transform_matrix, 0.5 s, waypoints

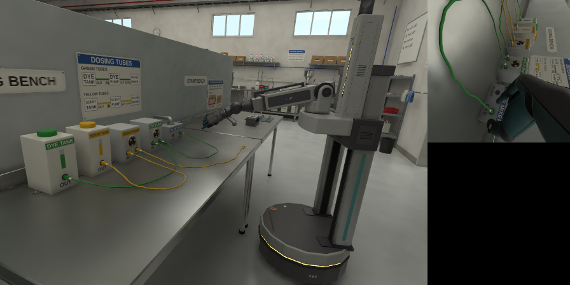R 735 38 112, 59 -51 -63, 64 77 -2, 16, tips 14 23 123, 15 72 123, 6 36 87, -8 31 78, -18 32 70. Base. Camera 552 1543 443, 8 -96 -27, -99 -10 6
matrix: -0.490 0.644 0.588 0.735 0.391 0.765 -0.512 0.038 -0.779 -0.021 -0.627 0.112; gripper: 0.016; thumb: 0.014 0.023 0.123; index: 0.015 0.072 0.123; middle: 0.006 0.036 0.087; ring: -0.008 0.031 0.078; little: -0.018 0.032 0.070
base: 0.000 0.000 0.000

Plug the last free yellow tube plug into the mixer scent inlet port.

matrix: -0.204 0.960 0.192 0.634 0.576 0.277 -0.769 0.066 -0.791 -0.046 -0.610 0.110; middle: 0.007 0.036 0.086; ring: -0.008 0.031 0.077
